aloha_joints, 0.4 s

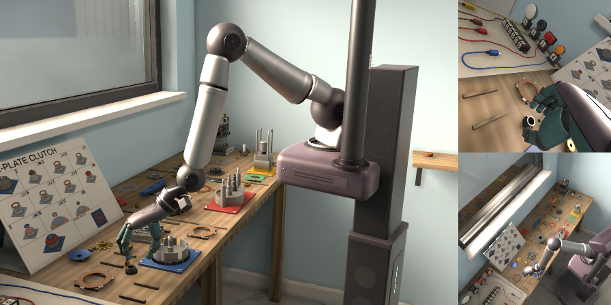R joints -50 60 6 104 11 -29 -9, 367 454 62, 7 12 -99, 65 75 14, 36, tips 15 22 124, 21 72 125, 4 72 125, -13 73 121, -27 75 110. Torso joints 814. Base. Camera -424 1196 618, 55 -79 -26, -82 -57 1
[-0.881, 1.042, 0.101, 1.809, 0.192, -0.509, -0.165, 0.37, 0.015, 0.022, 0.124, 0.021, 0.072, 0.125, 0.004, 0.072, 0.125, -0.013, 0.073, 0.121, -0.027, 0.075, 0.110, 0.814, 0.000, 0.000, 0.000]

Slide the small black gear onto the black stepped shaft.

[-0.688, 1.062, 0.220, 1.674, -0.142, -0.199, -0.227, 0.37, 0.015, 0.022, 0.124, 0.021, 0.072, 0.125, 0.004, 0.072, 0.125, -0.013, 0.073, 0.121, -0.027, 0.075, 0.110, 0.813, 0.000, 0.000, 0.000]
